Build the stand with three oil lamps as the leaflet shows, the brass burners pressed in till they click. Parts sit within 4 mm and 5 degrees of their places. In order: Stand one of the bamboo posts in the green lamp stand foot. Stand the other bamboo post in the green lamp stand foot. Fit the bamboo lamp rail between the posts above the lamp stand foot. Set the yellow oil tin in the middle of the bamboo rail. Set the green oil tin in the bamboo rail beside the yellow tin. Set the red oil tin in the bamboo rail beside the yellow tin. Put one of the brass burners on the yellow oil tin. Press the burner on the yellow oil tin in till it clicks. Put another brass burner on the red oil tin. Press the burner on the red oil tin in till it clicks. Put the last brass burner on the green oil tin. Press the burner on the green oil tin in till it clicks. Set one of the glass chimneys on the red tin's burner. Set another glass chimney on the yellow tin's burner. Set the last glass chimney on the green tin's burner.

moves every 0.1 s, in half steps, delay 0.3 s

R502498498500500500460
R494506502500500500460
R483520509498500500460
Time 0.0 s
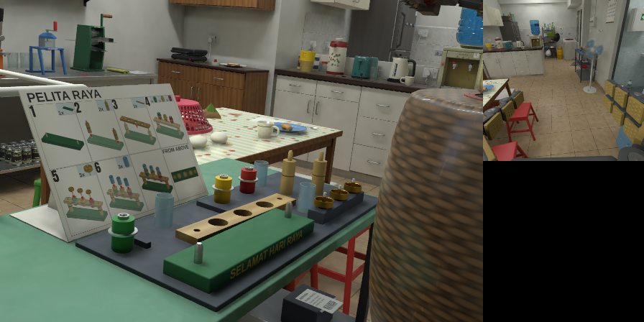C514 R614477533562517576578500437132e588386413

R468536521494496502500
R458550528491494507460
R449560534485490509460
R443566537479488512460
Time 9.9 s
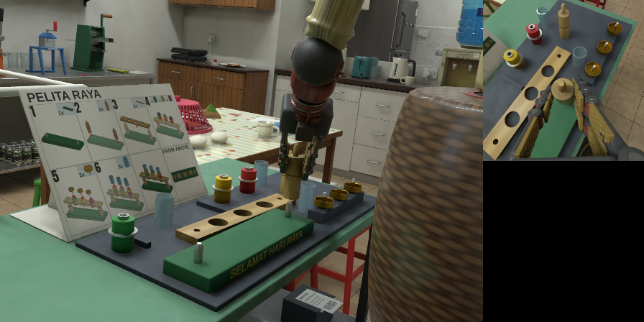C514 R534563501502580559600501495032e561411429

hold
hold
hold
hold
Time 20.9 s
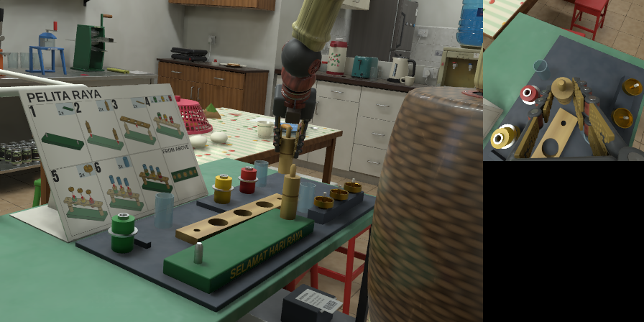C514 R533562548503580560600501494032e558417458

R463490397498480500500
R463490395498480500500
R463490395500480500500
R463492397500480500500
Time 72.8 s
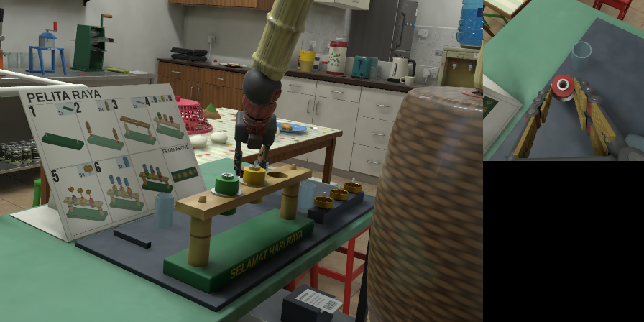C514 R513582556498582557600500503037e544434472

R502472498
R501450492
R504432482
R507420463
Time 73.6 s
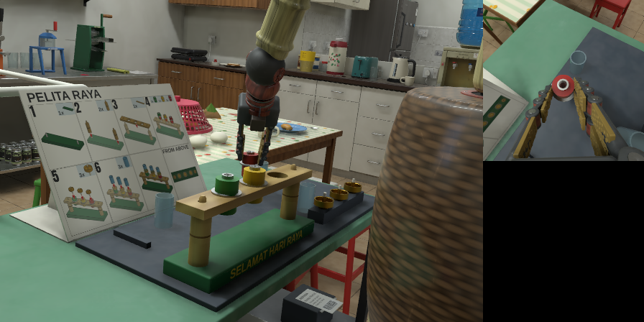C514 R514567551498582558600500503037e546418464

R518454402500498498500
R518458400
R519460398498498500500
R519460398498498500500
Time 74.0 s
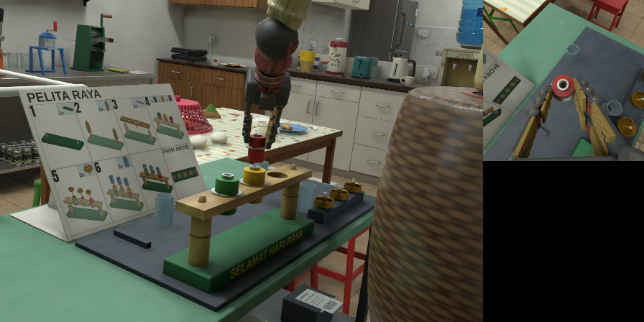C514 R516554533497582558600501504037e551404450

R520460400
R520458400500498500500
R520460400
R518468404
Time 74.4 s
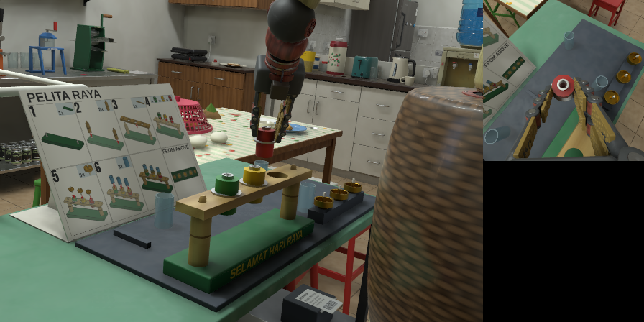C514 R519547514496582558600501506037e554397439

R517478412498498498500
R513494435e498484474
R509508459e489498491
R506516481e486510501
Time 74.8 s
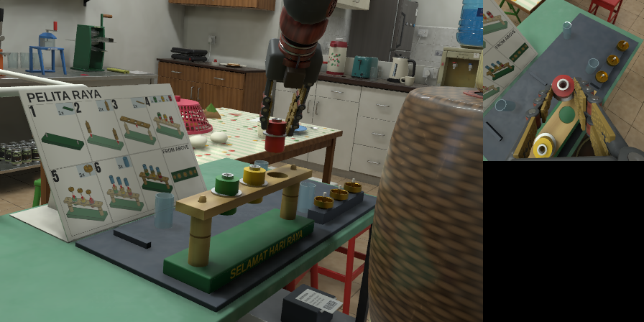C514 R523538491495581558600501507037e561386422

R505520492
R504518496
R504514498
R504510498
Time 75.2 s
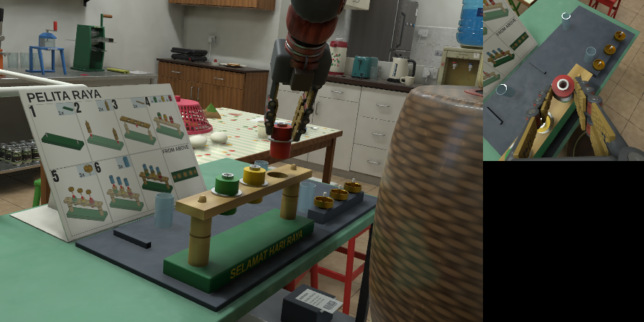C514 R524540483495582558600500508037e559386420

R504506500
hold
hold
hold
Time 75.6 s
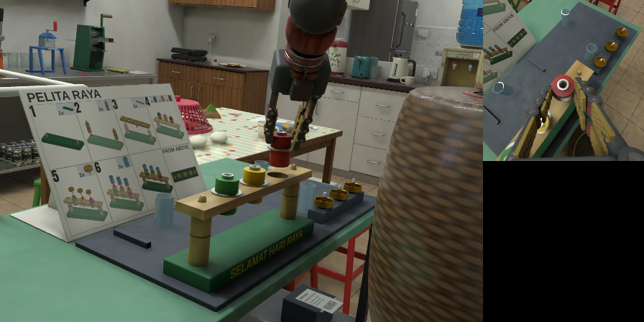C514 R524544483495582557600500508037e558390421

hold
hold
R504498502
hold
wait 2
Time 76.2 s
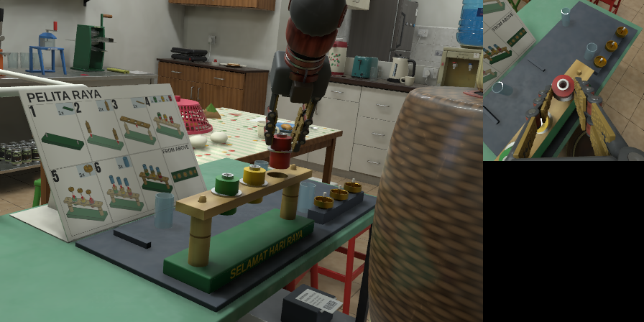C514 R525544483495582557600500508037e558390421

R502498500
R502502500500500502500
R502508502
R502508502500500504500
R504508502
R504508502
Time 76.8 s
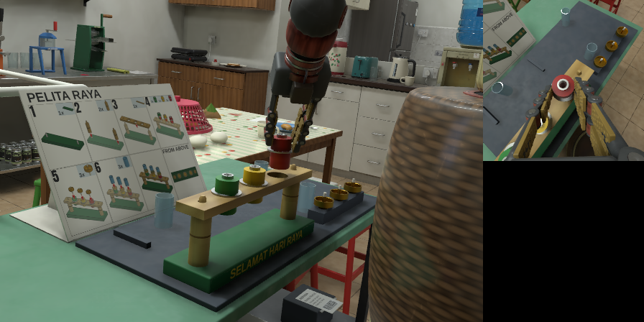C514 R525545483495582557600500508037e558390421

R502508500
R502508500
R502508500
R502508500
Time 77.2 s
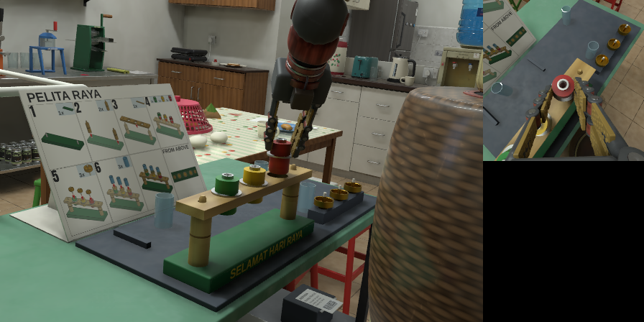C514 R525548484494582557600502508037e558393422

R502508500
R504508500
R504508500
R504508500
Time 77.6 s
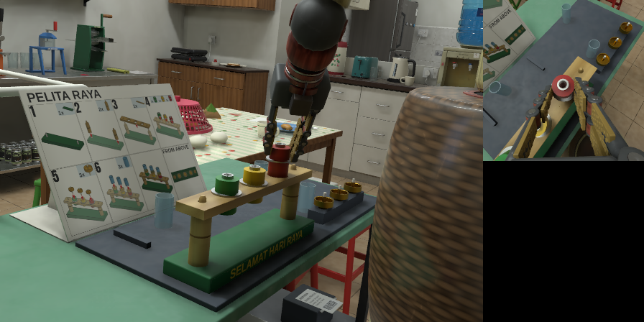C514 R524550484494582557600502508037e557395423

R502508500
R502508500
R502508500
R504508500
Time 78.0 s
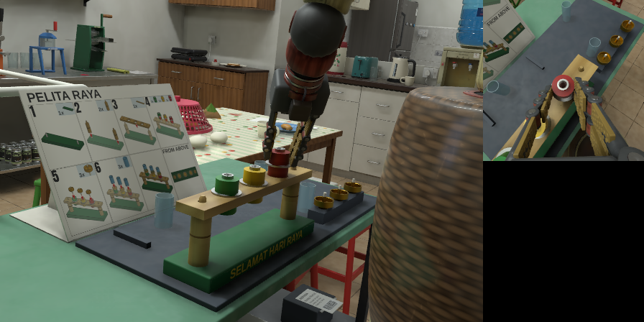C514 R525552484494582557600502508037e556397423

R504508500
R502508500
R502508500
R502508500
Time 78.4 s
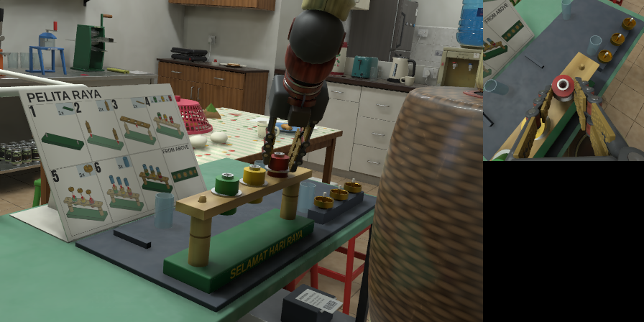C514 R525555484494582557600502508037e556399424

R504506500
hold
R504500500
hold
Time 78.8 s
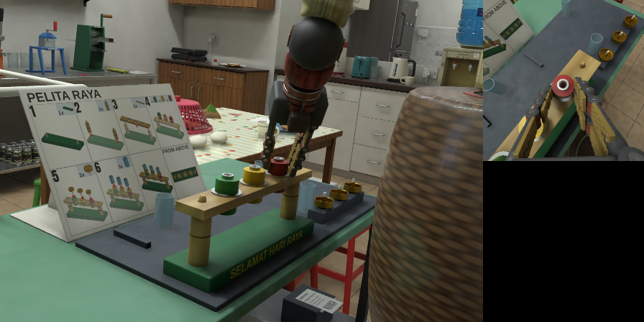C514 R524557484494582558600502508037e555401424

hold
R504500500498500500530
hold
hold
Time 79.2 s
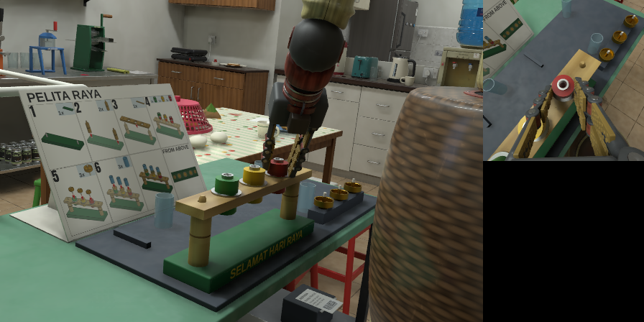C514 R524557484493581558600502508037e555401424

hold
hold
hold
hold
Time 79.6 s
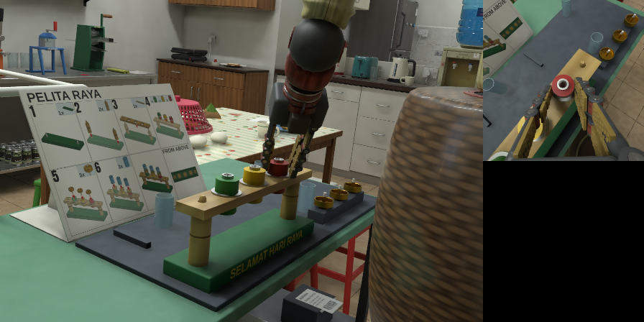C514 R525557484493582557600502508046e555401425

hold
R502494500
R502484500
R504472502
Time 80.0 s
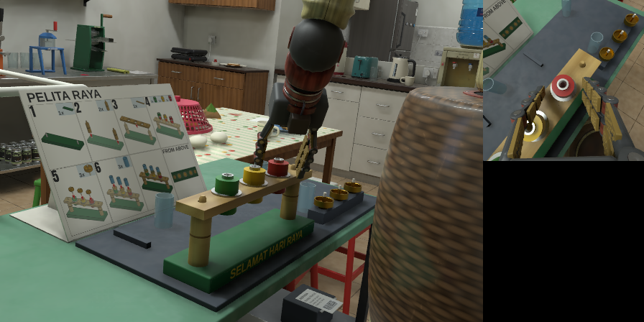C514 R525557484493582557600502508067e555401425

R509458507500502500500
R513454515500506502500
R522460526498518502500
R527472532496530504500
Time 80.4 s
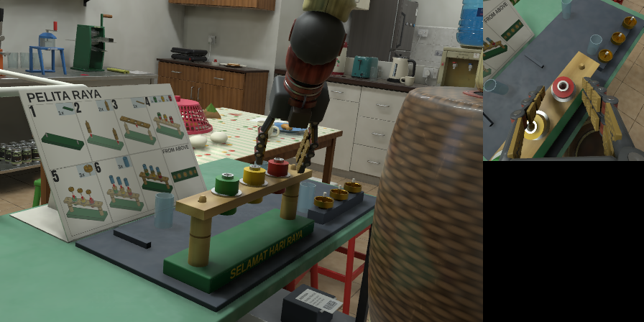C514 R525552484494582557600502508067e557397423

R525484532494536504500
R523492530494538504500
R522494526496538504500
R524494524497536506500
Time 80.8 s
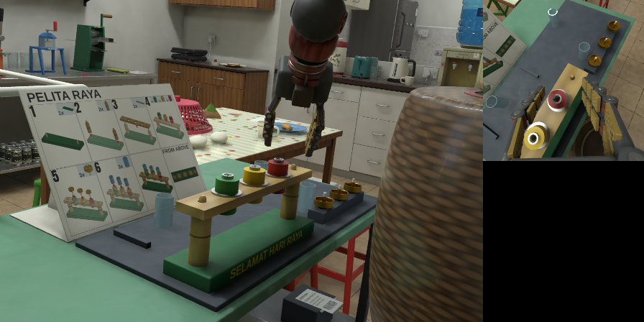C514 R529546490502583555599505489067e557391427

R524496524497536506500
R524498524496538504500
R522500524494538504500
R520500524494536504500
